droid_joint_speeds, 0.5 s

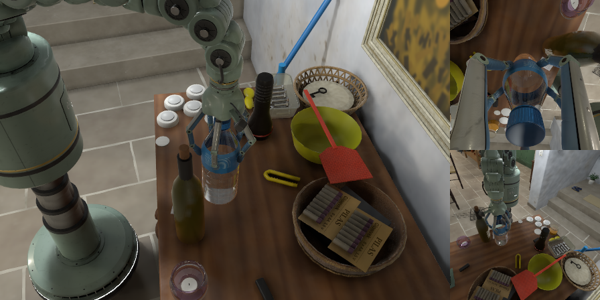R joints 68 22 -21 6 16 28 -162, 492 -352 201, -1 1 -100, -66 75 2, 87, tips 0 -50 191, 47 -15 191, 29 40 191, -29 40 191, -47 -15 191. Torso joints 290. Camera 284 -971 902, 23 64 -73, 95 -31 2

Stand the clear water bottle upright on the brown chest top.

[0.00, 0.03, 0.02, -0.01, -0.08, -0.01, 0.00, 0.60, 0.000, 0.000, 0.000, 0.000, 0.000, 0.000, 0.000, 0.000, 0.000, 0.000, 0.000, 0.000, 0.000, 0.000, 0.000, 0.000]
